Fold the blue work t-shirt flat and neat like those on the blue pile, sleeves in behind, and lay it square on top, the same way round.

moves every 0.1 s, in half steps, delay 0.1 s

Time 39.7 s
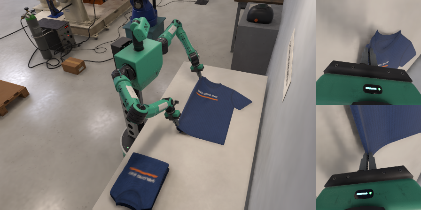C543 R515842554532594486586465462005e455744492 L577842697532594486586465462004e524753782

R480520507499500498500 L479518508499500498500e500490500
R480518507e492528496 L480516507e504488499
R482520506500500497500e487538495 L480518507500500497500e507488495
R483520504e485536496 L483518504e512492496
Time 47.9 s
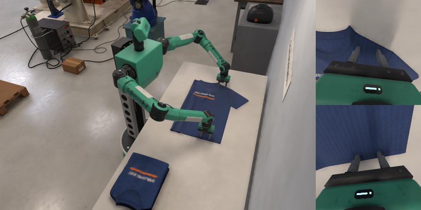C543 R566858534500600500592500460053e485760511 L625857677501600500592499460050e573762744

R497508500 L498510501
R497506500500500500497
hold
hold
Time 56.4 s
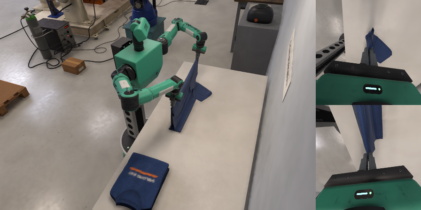C543 R508796559487599505591514460005e448721494 L567794703488599506591514460004e529748780

hold
hold
hold
hold
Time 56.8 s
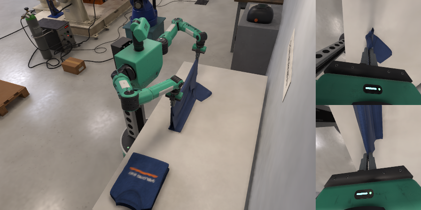C543 R508796559487599505591514460005e448721494 L567794703488599506591514460004e529748781

hold
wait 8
R502506496 L500506497
R507514495501500502500 L507514495501500502500
R510518493 L511518495
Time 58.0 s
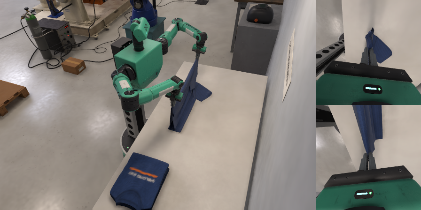C543 R508797559487599505591514460005e448721494 L567795703488599506591514460004e529748780

R511518492501500502500 L513516493501500502500
R514516492501500502500 L514514492501500502500
R516514491501500502500 L516514491501500502500
R519514489501500504500 L519514489501500502500
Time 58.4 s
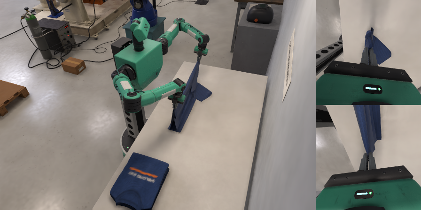C543 R512801558486599506591516461005e451724494 L571799701486599507591516460004e533748779

R522514487 L523514488502500503500
R523516488501500502500 L523516488
R523518488501500502500 L522518489500500503500
R521520488501500502500 L519518489500500503500
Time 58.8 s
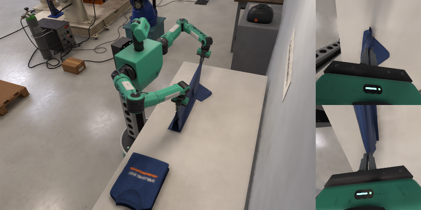C543 R517804555483598507590518461005e454726495 L576803699483598508590518461004e539748776

R519520489502500503500 L520520490502500503500
R517524490e523510508 L519522492
R517526490500500503500 L517524490502500503500
R516526491500500503500 L516526491
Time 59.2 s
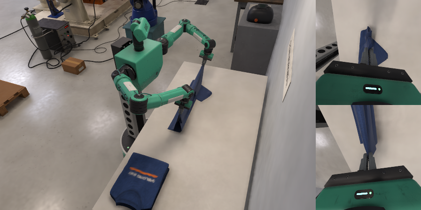C543 R522809553481598508590521461005e458729496 L581807697481598508590521461004e544749773

R516526491502500503500 L516526491501500502500
R517528490502500503500 L516526491501500502500
R517528490502500503500 L517526490502500503500
R516528491 L519528492502500503500
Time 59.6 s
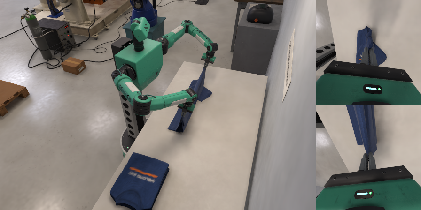C543 R526815551478597509589524461005e462732497 L585814695479597509589523461004e549749769

R517526490501500502500 L519528492
R517526490500500503500 L517526493501500502500
R517526490500500503500 L516524491502500503500
R519526492501500502500 L517526490
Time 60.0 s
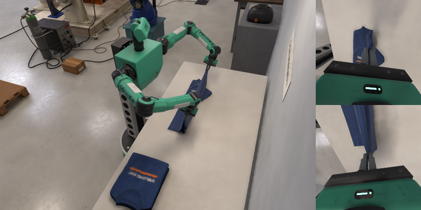C543 R530821549476597510588526461005e466737498 L590820693476597511589526461004e553751766

R519526489501500502500 L519526489501500502500
R519526489501500502500 L519524492501500502500
R517526490501500502500 L519524492501500502500
R517526490501500502500 L519526492501500502500e525506477
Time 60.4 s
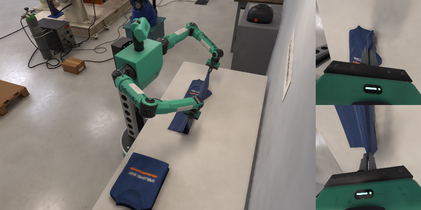C543 R535827547474596511588528462005e470741500 L594826691474596512588528462004e558753762

R519524489501500502500 L519524489501500502500e526506474
R520526490501500502500 L519522489501500502500e526504474
R520524490501500502500 L519524489
R519524489500500503500 L520524490501500502500
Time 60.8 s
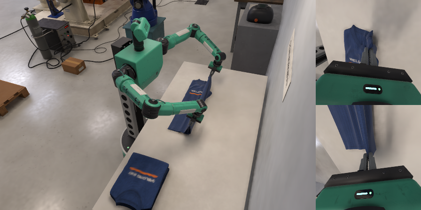C543 R540833545473595512587530462005e474745502 L599831689473595512588530462004e563754757

R521522488500500503500 L520524490502500503500
R522522489501500502500 L520522490
R522522489501500502500 L522522489501500502500
R521522488501500502500 L522522489
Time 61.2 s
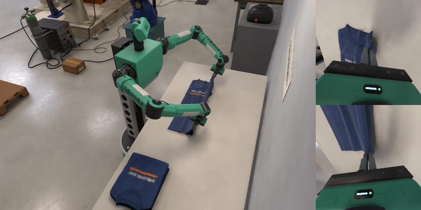C543 R545838543470595513587532462005e479750505 L604837687471595513587532462004e567756752

R521522488501500502500 L522522489501500502500
R522522489501500502500 L522520489
R523520488501500502500 L522520489501500502500
R520520490500500503500 L520520490502500503500
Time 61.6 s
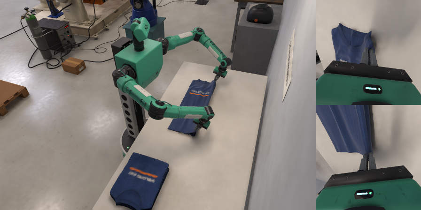C543 R550843541469594514586534462005e483754509 L609842684469594514586534462004e571758747

R519520489500500503500 L517518490
R517520490 L517518490
R516520491 L517518490500500500500
R516518491500500500500 L517518493
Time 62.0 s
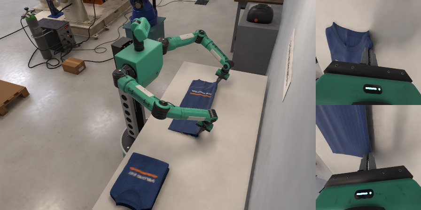C543 R554848539467593514585536462005e487759513 L614846682468593514586536463004e574761741

R516516491 L517516493500502500500
R516516491 L516516491
R514516492500500500500 L514516492501500502500
R513516491 L514516492
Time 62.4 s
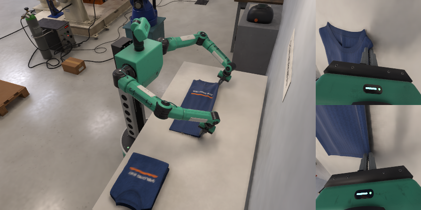C543 R558852537467593514585536462005e491762517 L618850681467593515585536462004e577763737

R513514493 L513514493
R507508495500500500500
hold
L497496500
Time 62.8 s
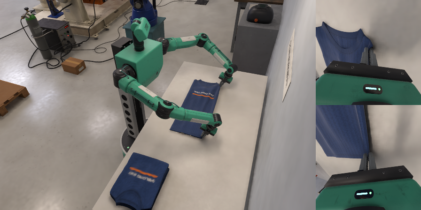C543 R561855536466593515585537462005e493766520 L620853680466593515585537463004e578765733

hold
hold
hold
R499498498 L500498500
R499498498
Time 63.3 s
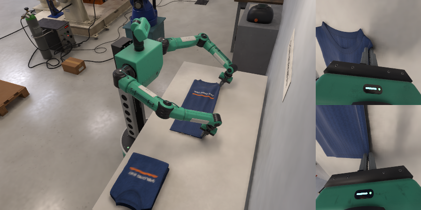C543 R561855536466593515585537462005e493766520 L620853680466593515585537463004e578765733

L499496498
hold
R497498500
hold
R499498498 L500498500
R500500497 L502498499
R502500499 L503500498
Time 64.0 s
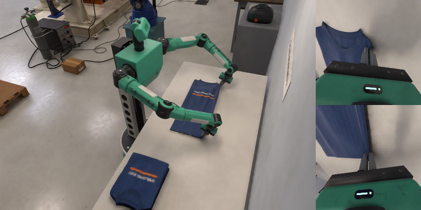C543 R561855536466593515585537463005e493766521 L621853679466593515585537463004e579765733

R502500499 L505500497
R503500498 L507500495
R504500495 L507498495
R502500496 L505498497
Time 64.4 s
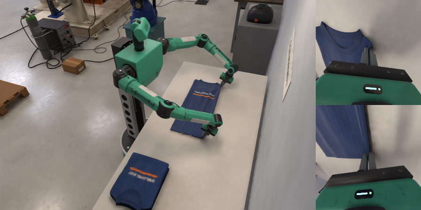C543 R562855535466593515585537462005e494767522 L622853679466593515585537463004e579766731

R502500499 L505498497
hold
R499498498
hold
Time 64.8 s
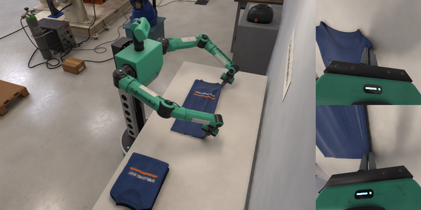C543 R563855535466593515585537463005e495767523 L624853678466593515585537463004e580766730

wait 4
R496498501
hold
hold
hold
R497496500500500500505 L500498500500500500505
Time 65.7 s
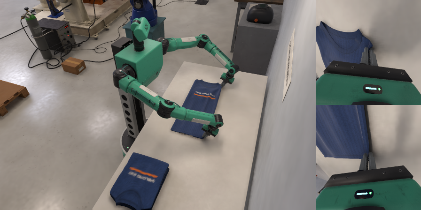C543 R563855535466593515585537462005e495767523 L624853678466593515585537463004e580766730

R497496500500500500512 L500496500500500500512
R499496498 L499494498e508498487
R500494500500500500509 L500494497500500500509
R500494500 L500494497
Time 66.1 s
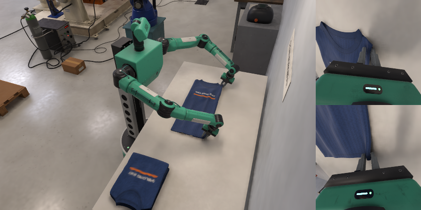C543 R564855535466593515585537462025e495767523 L624853678466593515585537463024e580766730

R500494497499500498509 L502494499500500497509
R500494497 L502492499
R500492497499500496504 L502490496498500497504
R503488498498500494500 L504488495497500495500
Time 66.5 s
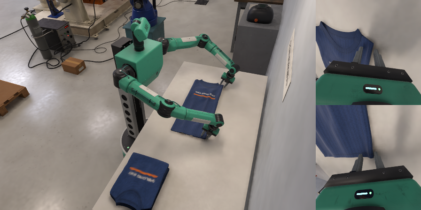C543 R564854534467593514585536462039e496767524 L625852678467593515586536463038e580765729

R505484497496500491504 L505484497496500491504
R508480497496500491500 L507478495496500491500
R507476495496500491504 L508474497495500489504
R505474497496500488500e493472487 L507472495495500489500
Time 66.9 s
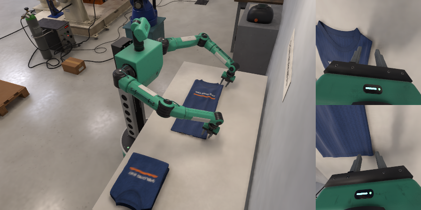C543 R566851534473595512587530461047e494764521 L627849677473595512587530462046e580764732

R503472498496500488500e492472486 L504472495496502491503
R500468503495508489500 L500470493496508491500
R495468506494514492505 L496468491493514490500
R490466514494516492500 L490464485493516490500
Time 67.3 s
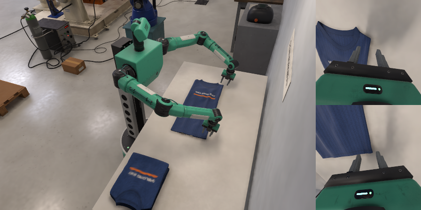C543 R567845534480598509588521457052e492757517 L628844676480598509588522457049e578762735

R487464524494518492500 L485464479493516490505
R485466530491518491500 L480464472494518492500
R483470534491518491505 L479468471493518493500
R482478537494518492500 L481476470493518493500e502490499
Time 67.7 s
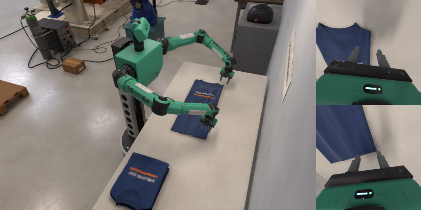C543 R565839539487599505583513446057e488750513 L625837671488599506583514446054e576759739

R482482537494518492500 L480482468494518492503
R484490536497522495500 L478490466495522493500
R483496539498526497500 L477496467496528498500
R483500542499530498500 L478498469497530500500
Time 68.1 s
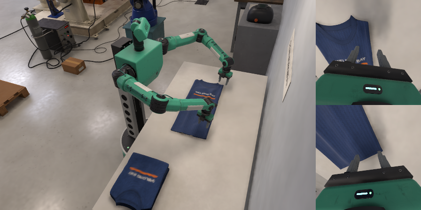C543 R562836547493600503574508433057e486745511 L621834665493600504574507433057e576758739

R481500543499530498503 L477498467497530500503
R481498546499530498500 L477498467499528498500
R480498548499528498500 L476498466499530498500
R482498550499528498500 L476498463499530498500
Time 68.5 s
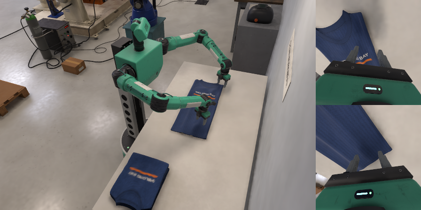C543 R559836556495600503558506418060e486743512 L617834658495600504558506419060e577758737

R481500553499530498500 L475498461497530500500
R481500556499530498500 L475498461497528500500
R482500557499530498504e521488522 L475498461499528498503e515498472
R481500560499530498500 L473498458499530498500
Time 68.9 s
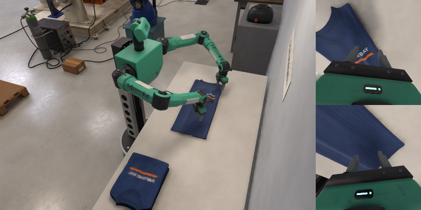C543 R555836567496600503539504408060e489741514 L612834650496600503539505408060e579759733

R480500561497528500505 L473498458497530500500
R479500564497528500500 L471500457497530500500
R479500567499530498500 L470500455499530498500
R480502568499530498500 L469502453499530498500
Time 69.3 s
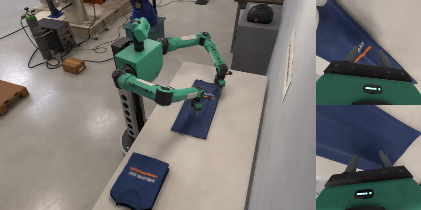C543 R551837581497600502518502402065e494738520 L607835641497600503518503402063e582760727

R478502570499530498500 L471502452497528500504
R478502572499530498500 L470502450497528500500
R479502577499530498503 L468502449497530500504
R479504577499528498500 L468502449499530498500e513504454
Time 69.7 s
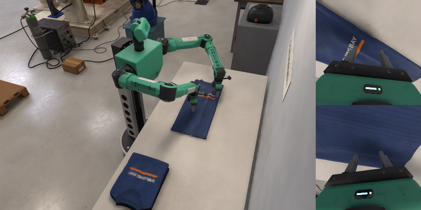C543 R547837596499600501496501400065e499737527 L601836631499600502496502400068e585761720

R477504581499528498500 L467502447499530498500e513500454
R478506582499530498500 L466502446496528498500
R477506585499530498500 L465504444497528500500
R476504586499530498500e532504566 L467504443499530498500
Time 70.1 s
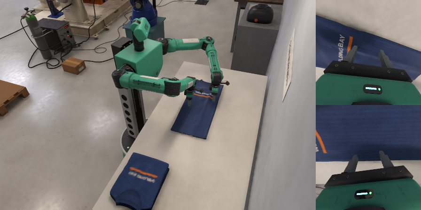C543 R543839613500600500475500403068e506737539 L595837620500600501475501403068e587762711

R476504583499528498503e528502563 L468506444499528498503
R484504553e517504542 L477504465499518498500
R493502517500506500500
R497498500
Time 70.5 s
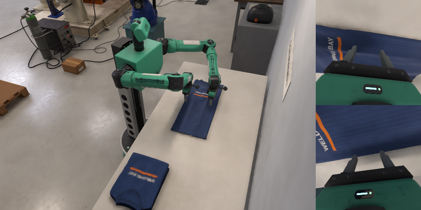C543 R540840627500600499460499408071e512737551 L590838611501600500459501409071e589764701

hold
hold
hold
R500514503 L499514496
R499530506 L501530492
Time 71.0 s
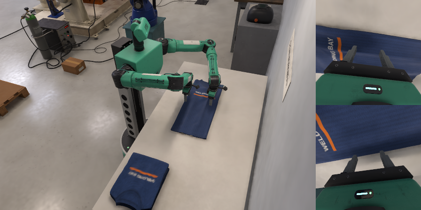C543 R539840627500600499460499409071e512737551 L590838611501600500460500409071e589764701

R499538506e505544504 L503538490
R499536506e500556490 L504534492
R498532504e501552494 L501532494
R498528504 L498528494
